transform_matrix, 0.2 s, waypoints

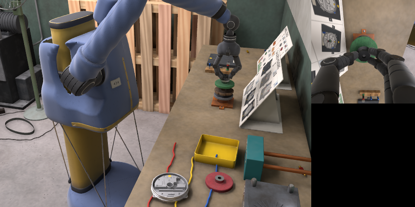R 654 216 164, 0 0 -100, -98 -19 0, 24, tips 0 -24 176, 15 23 177, -15 23 177. Base. Camera 1079 -1311 820, -42 77 -47, 88 48 -1
matrix: 0.187 -0.982 -0.001 0.654 -0.982 -0.187 -0.005 0.216 0.004 0.002 -1.000 0.164; gripper: 0.024; thumb: 0.000 -0.024 0.176; index: 0.015 0.023 0.177; middle: -0.015 0.023 0.177
base: 0.000 0.000 0.000

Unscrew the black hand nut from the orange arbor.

matrix: 0.608 -0.794 0.000 0.654 -0.794 -0.608 -0.004 0.217 0.003 0.002 -1.000 0.165; gripper: 0.009; thumb: 0.000 -0.007 0.169; index: 0.015 0.010 0.173; middle: -0.015 0.009 0.173
